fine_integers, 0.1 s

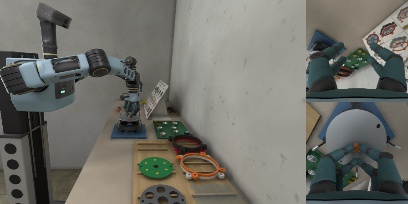R 439 142 113, 0 0 -100, -76 65 0, 11, tips 19 -14 130, 19 13 131, -19 5 130, -19 -5 130. L 435 410 213, 19 -17 -97, 66 75 0, 53, tips 18 35 131, 19 -35 131, -19 -34 131, -19 34 131. Base. Camera 535 -846 422, 3 97 -23, 100 -2 5
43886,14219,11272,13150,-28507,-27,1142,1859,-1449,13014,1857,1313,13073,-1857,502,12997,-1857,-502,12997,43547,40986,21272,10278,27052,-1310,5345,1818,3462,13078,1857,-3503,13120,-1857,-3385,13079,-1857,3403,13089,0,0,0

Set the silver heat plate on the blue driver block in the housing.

43854,14206,10618,13158,-28525,-49,0,1857,279,12200,1857,-1486,11561,-1857,-1996,11400,-1857,1996,11400,43524,40957,21287,10277,27047,-1312,5299,1822,3441,13076,1857,-3500,13115,-1857,-3403,13083,-1857,3347,13101,2,3,6
